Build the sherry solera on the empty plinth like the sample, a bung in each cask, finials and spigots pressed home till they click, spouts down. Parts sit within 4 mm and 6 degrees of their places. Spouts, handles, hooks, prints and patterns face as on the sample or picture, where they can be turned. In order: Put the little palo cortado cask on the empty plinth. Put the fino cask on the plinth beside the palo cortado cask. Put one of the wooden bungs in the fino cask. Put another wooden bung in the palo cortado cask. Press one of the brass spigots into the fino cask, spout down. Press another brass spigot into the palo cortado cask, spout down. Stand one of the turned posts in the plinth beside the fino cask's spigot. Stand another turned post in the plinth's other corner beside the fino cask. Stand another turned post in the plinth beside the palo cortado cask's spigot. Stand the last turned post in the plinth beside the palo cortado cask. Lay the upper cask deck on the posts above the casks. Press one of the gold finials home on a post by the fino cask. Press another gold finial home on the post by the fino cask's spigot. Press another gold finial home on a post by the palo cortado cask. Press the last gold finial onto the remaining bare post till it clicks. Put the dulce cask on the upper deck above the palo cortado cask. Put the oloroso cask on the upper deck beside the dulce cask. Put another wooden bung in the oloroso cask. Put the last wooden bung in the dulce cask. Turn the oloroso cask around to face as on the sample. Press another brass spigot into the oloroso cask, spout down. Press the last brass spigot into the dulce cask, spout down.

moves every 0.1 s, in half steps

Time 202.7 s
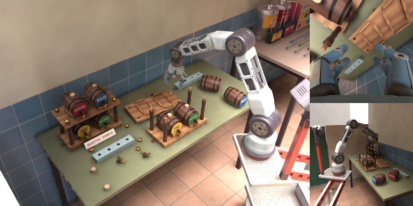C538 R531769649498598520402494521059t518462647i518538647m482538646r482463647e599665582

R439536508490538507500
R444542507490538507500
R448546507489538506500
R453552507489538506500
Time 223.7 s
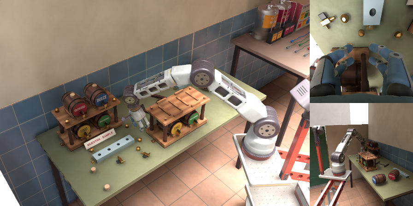C538 R484796581518597515436500577037t518473647i518526646m482526646r482473646e556693560

R500544500
R500542500501500498500
R500536500
R500534500501500498500
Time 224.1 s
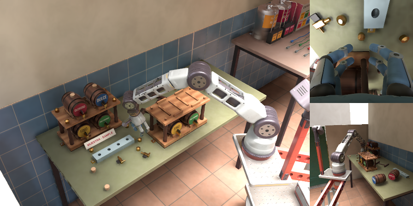C538 R484804581520597516436501577037t518473647i518526646m482526646r482473646e553697560

R500530500
R500526500
R500522500
R500520500
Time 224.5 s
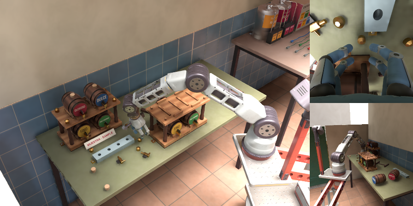C538 R484809581520597516436501577037t518473647i518526646m482526646r482473646e551700560

R500514500
R499510502503500499500
hold
R498502499500500500500
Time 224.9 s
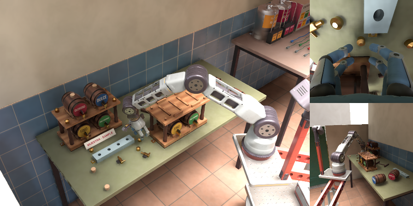C538 R484811581521596517436500577037t518473647i518526646m482526646r482473646e550702560

hold
hold
hold
R502508501
R504516502
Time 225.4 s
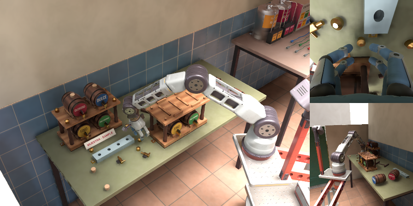C538 R484812581520597516436500577037t518473647i518526646m482526646r482473646e550702560

R504524502
R504526502
R504526502
R504522502
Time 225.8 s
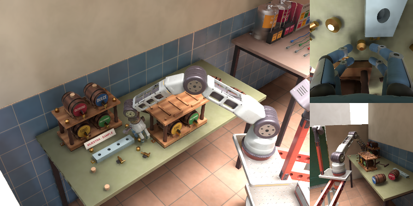C538 R484817581520597516436500577037t518473647i518526646m482526646r482473646e549704561

R504514502
R502510501
hold
hold
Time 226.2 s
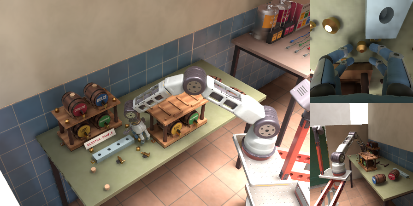C538 R485819581520597516436500577037t518473647i518526646m482526646r482473646e549705561

hold
Rt500502500i500499500m500499500r500501500
Rt500506500i500495500m500495500r500505500
Rt500509500i500492500m500492500r500508500
Rt500510500i500489500m500490500r500510500
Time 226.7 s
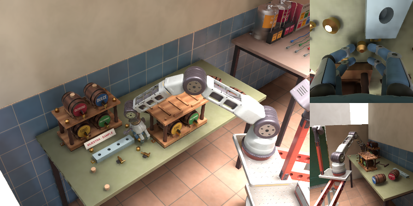C538 R485819581520597516436500577024t518481647i518521647m482521646r482479646e549705561

Rt500506500i500495500m500494500r500510500
Rt500501500i500499500m500495500r500505500
Rt500503499i500497499m500499500r500501500
Rt500513495i500482493m500486494r500513494
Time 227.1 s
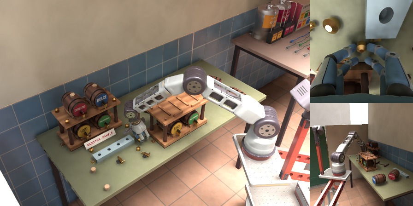C538 R485818581520597516436500577020t518483647i518519647m482515646r482486646e549705561

Rt500522489i500469485m500473486r500526486
Rt500526486i500463480m500470482r500530482
Rt500523488i500466482m500480488r500520488
Rt500522490i500467484m500481490r500519490
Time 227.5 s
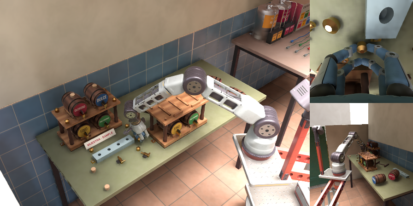C538 R485819581520597516436500577016t518486646i518518646m482505642r482495642e549705561

hold
Rt500521490i500468484m500482490r500518490
Rt500521490m500482490
Rt500520491i500470486m500483491r500517491
R500490500i500471486m500484492r500516492
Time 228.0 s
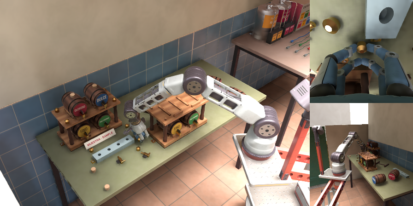C538 R485819581520597516436500577016t518485646i518517646m482505642r482495642e549705561

R500472500t500519491m500485492r500515492
R500446500i500472487
R500426500r500514492
R500408500
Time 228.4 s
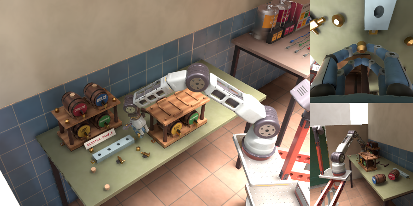C538 R485807581520597516436500577016t518485646i518517646m482505642r482495642e552700560

R500396500t500518492m500486493r500514493
R500386500i500473488
R500384500
R501386503
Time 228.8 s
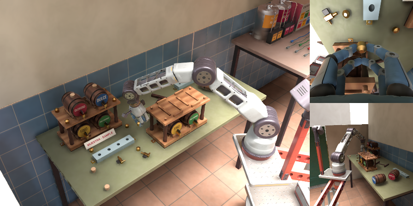C538 R485785581520597516436500577016t518485646i518517646m482506642r482495643e558691559

R504390506
R510400511
R519416517
R528440526
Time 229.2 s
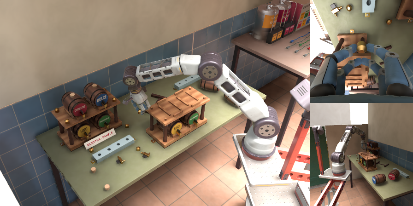C538 R488766584520597516436500577016t518485646i518517646m482506642r482495643e564684560

R536462536
R544482544
R550494549
R549500547
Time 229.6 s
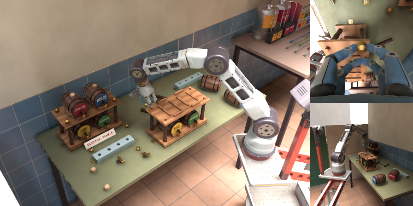C538 R497762593520597516436500577016t518485646i518517646m482506642r482495643e572678563

R543500541
R529506528
R515514516
R505518504
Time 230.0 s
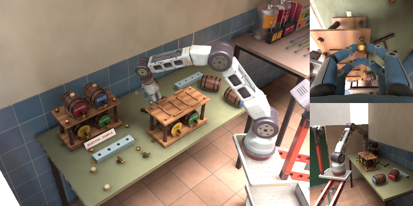C538 R502764598520597516436500577016t518485646i518517646m482506642r482495643e576675565

R502510501
hold
hold
hold
R498514499
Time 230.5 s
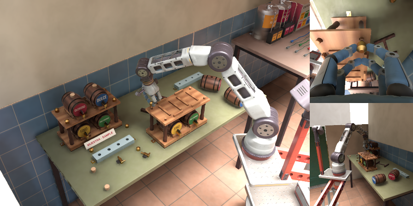C538 R502765598520597516436500577016t518485646i518517646m482506642r482495643e576675565

R497524501
R497524501
R500512500
R500506500
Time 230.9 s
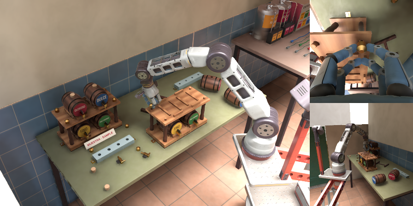C538 R502769598520597516436501577016t518485646i518517646m482506642r482495643e574676566

R500506500
hold
hold
R498500499
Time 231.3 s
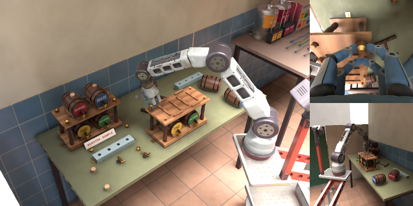C538 R502770598520597516436500577016t518485646i518517646m482506642r482495643e574676566

hold
hold
R500504500
R500506500
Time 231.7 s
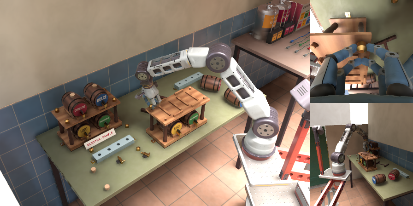C538 R502770598520597516436500577016t518485646i518517646m482506642r482495643e574676566

R500508500
R500508500
hold
hold
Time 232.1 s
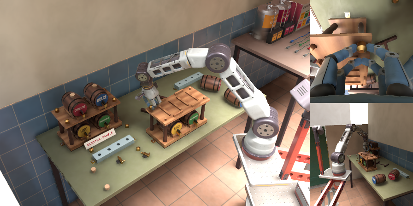C538 R502771598520597516436500577016t518485646i518517646m482506642r482495643e573677566

hold
Rt500513495i500479492m500490495r500510495
Rt500505499i500493498m500496499r500503499
Rt500499500i500500501m500501500r500499500
Ri500501500
Rt500500499
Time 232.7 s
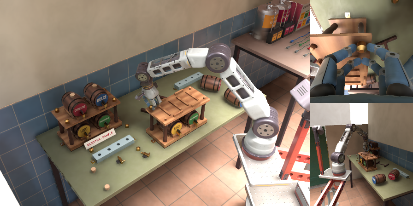C538 R502771598520597516436500577021t518483647i518520647m482507643r482493643e573677566

Rt500500499i500500499m500501499r500500499
Rt500498500i500502500m500503500r500498500
Rt500493500i500507500m500510502r500490502
Rt500490500i500510500m500515503r500484503
Rt500491500i500509500m500516503r500483503
